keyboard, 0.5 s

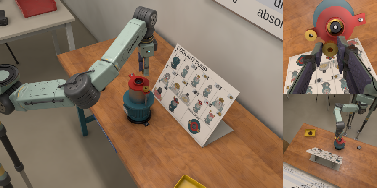R 17 769 981, 0 100 0, -23 0 97, 26. Base. Camera 1809, 0 68 73, 100 0 0

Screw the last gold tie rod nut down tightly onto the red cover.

> a54 f23 w55 q33 x8
